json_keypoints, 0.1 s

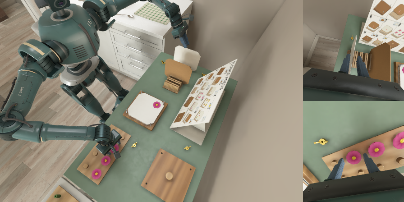R 462 -355 878, 0 0 -100, -20 -98 0, 58. L 561 352 1050, 57 -4 -82, -6 -100 0, 21. Base. Camera 739 -449 1680, -25 46 -85, 89 46 -1
{"right": {"points": [462.5, -354.9, 998.4, 470.0, -316.6, 878.4, 453.9, -393.0, 878.4]}, "left": {"points": [491.9, 356.5, 1148.5, 559.3, 331.9, 1050.1, 561.8, 372.3, 1050.1]}, "base": [0.0, 0.0, 0.000]}

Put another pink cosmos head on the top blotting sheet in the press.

{"right": {"points": [462.4, -355.6, 992.0, 471.8, -317.6, 872.0, 452.3, -393.2, 872.0]}, "left": {"points": [491.9, 356.5, 1148.4, 559.2, 332.0, 1050.0, 561.7, 372.4, 1050.0]}}
